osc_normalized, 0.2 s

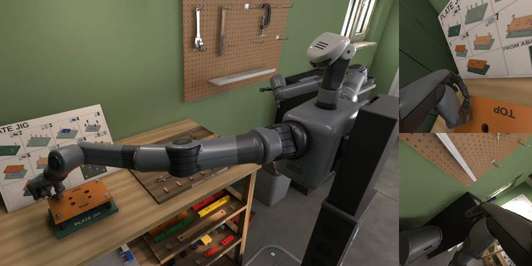R 475 -470 140, -5 -36 -93, 49 -82 29, 96, tips 17 -13 122, 29 106 123, 6 107 125, -18 107 121. L 570 774 77, 4 4 -100, -78 -63 -6, 2, tips 18 -32 109, 25 -57 110, 6 -45 63, -14 -42 56. Base. Camera -226 828 687, 64 -59 -49, -67 -74 1

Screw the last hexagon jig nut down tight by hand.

[0.000, 0.000, 0.000, 0.000, 0.000, 0.000, -1.00, 0.000, 0.000, 0.000, 0.000, 0.000, 0.000, 0.000, 0.000, 0.000, 0.000, 0.000, 0.000, -0.003, -0.002, 0.000, 0.000, 0.000, 0.000, 0.91, 0.000, 0.019, 0.006, 0.000, -0.028, 0.007, 0.000, 0.000, 0.000, 0.000, 0.000, 0.000, 0.000, 0.000, 0.000]
